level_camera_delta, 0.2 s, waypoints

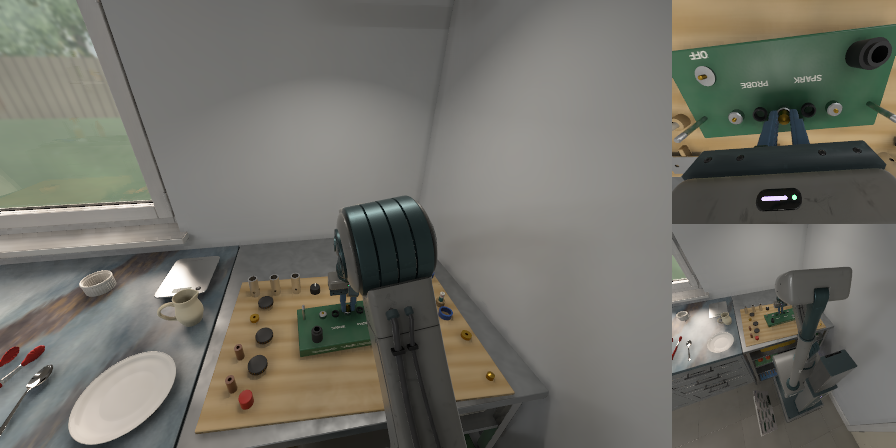R 35 571 536, 0 100 1, -99 0 -17, 16. Base. Camera 1540, 0 48 88, 100 0 0

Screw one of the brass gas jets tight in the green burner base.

R501500499499614502494 B500500500
